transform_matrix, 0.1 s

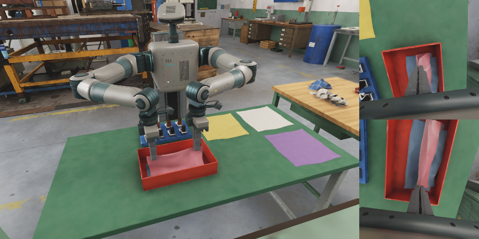R 668 -260 104, 0 0 -100, 100 0 0, 2. L 668 -71 106, 1 0 -100, 100 0 1, 2. Base. Camera 1310 -316 653, -83 22 -51, 27 96 -3
right matrix: 0.001 1.000 0.002 0.668 1.000 -0.001 0.002 -0.260 0.002 0.002 -1.000 0.104; gripper: 0.002
left matrix: -0.001 1.000 0.005 0.668 1.000 0.001 -0.001 -0.071 -0.001 0.005 -1.000 0.106; gripper: 0.002
base: 0.000 0.000 0.000

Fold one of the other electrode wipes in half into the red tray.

right matrix: 0.001 1.000 0.000 0.649 1.000 -0.001 0.003 -0.260 0.003 0.000 -1.000 0.089; gripper: 0.001
left matrix: -0.001 1.000 0.002 0.649 1.000 0.001 -0.003 -0.070 -0.003 0.002 -1.000 0.090
